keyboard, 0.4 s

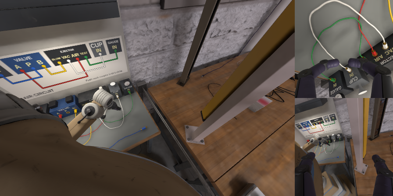R 331 127 12, -49 44 76, 87 27 41, 126, tips 0 -74 146, 0 74 147. L -240 566 370, -17 92 36, -96 -23 15, 17, tips 0 17 130, 0 -17 131. Base. Head 27 51. Camera 671, 0 78 63, 100 0 0

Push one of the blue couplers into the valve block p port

R> d1 L> d66 f4 s27 k5 e15 l2
